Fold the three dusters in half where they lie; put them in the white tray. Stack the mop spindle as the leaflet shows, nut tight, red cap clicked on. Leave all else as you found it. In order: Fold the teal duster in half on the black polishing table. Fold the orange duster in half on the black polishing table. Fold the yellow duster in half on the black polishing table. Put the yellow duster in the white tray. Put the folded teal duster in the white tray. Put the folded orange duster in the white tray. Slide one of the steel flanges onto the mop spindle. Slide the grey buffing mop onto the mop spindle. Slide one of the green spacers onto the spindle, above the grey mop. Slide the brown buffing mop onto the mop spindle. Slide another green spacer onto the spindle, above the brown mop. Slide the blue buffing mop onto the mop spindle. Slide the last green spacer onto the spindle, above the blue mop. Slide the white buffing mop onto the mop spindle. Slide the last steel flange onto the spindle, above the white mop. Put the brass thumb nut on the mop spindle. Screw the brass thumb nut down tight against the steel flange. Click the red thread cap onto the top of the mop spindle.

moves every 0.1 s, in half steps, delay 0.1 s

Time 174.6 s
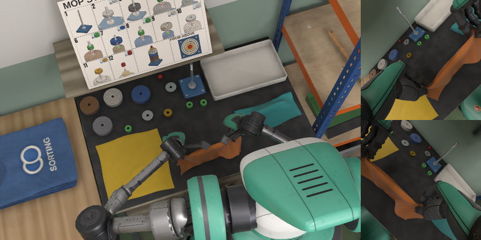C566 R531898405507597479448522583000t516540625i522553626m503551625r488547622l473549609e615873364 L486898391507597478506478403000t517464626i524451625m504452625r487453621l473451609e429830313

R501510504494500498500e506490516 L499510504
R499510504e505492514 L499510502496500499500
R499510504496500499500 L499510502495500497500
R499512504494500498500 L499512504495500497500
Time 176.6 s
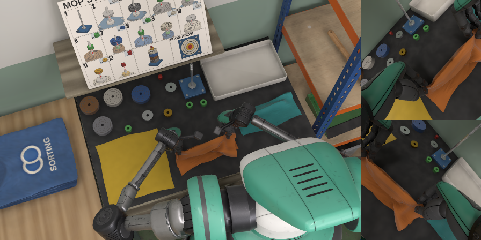C566 R528916416510595470448530580000t516540625i522553626m503551625r488547622l473549609e609870369 L482915402510595470506470405000t517464626i524451625m504452625r487453621l473451609e438849319

R495512519 L493514519
R493512519 L493514519
R493512519502500501500 L493512519502500501500
R495512519 L493510519
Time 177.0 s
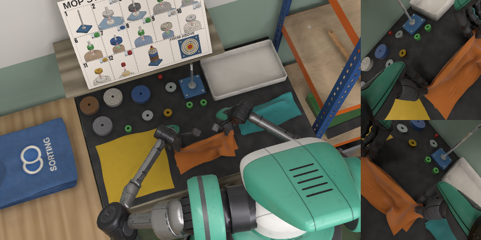C566 R526919420510595470449530580000t516540625i522553626m503551625r488547622l473549609e606869371 L481918406510595470506470405000t517464626i524451625m504452625r487453621l473451609e440852322

R495510519502500501500 L493510519504500501500
R495508519504500501500 L493508519
R495508519504500501500 L493508517504500501500
R495508517504500501500 L495508517
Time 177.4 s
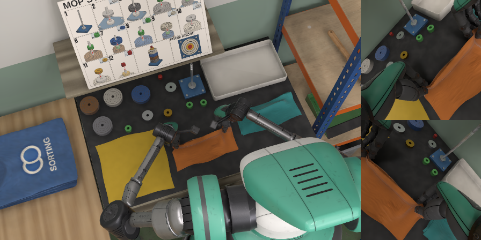C566 R525921425509596472448529581000t516540625i522553626m503551625r488547622l473549609e604868372 L479920411509596472506472404000t517464626i524451625m504452625r487453621l473451609e442854323

R495506517503500503500 L495508517504500501500
R495506517503500503500 L493506517
R495506517504500501500 L494504515
R494504515 L496504515504500501500
